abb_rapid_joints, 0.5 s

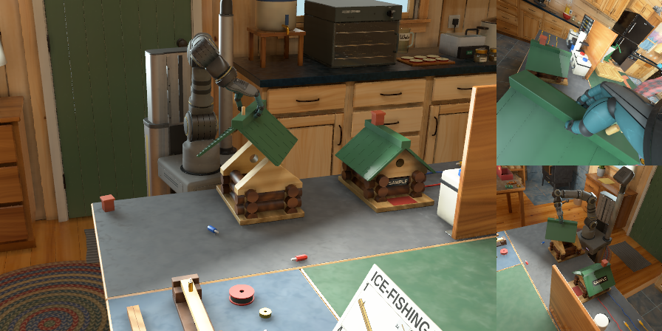R joints 12 5 -12 81 42 93 -59, 434 -4 1113, -21 22 -95, 72 69 0, 26, tips 12 20 104, 17 59 105, 3 59 105. Torso joints 453. Base. Camera 1862 -817 1573, -81 46 -35, 49 87 0
MoveAbsJ [11.9,4.6,-11.9,81.2,42.4,92.8,-58.9], vmax, fine, tool0;
g_MoveTo 26.5;
Set_thumb [12.3,19.7,104.5];
Set_index [17.1,58.5,105.4];
Set_middle [3.4,59.0,105.3];
Set_torso [452.7];
Set_base [0.0,0.0,0.0];

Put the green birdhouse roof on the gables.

MoveAbsJ [8.4,8.7,-6.8,84.8,40.6,98.2,-77.1], vmax, fine, tool0;
g_MoveTo 11.4;
Set_thumb [15.0,42.8,97.0];
Set_index [17.5,43.6,100.4];
Set_middle [3.8,51.3,102.1];
Set_base [0.1,-0.3,0.0];
